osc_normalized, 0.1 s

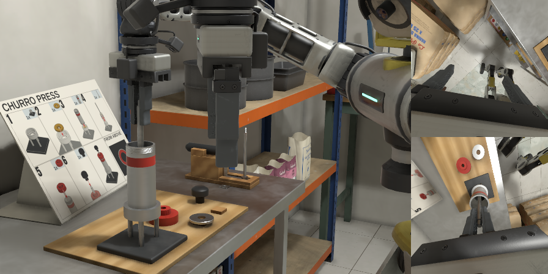R 503 -127 1067, 1 -1 -100, -79 61 -1, 11. L 390 334 1134, 0 0 -100, 0 -100 0, 110. Base. Camera 440 917 1275, -6 -97 -23, -100 6 0

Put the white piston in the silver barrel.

[0.000, 0.000, -0.047, 0.000, 0.000, 0.000, 1.00, 0.000, 0.000, 0.000, 0.000, 0.000, 0.000, -1.00, 0.000, 0.000, 0.000]
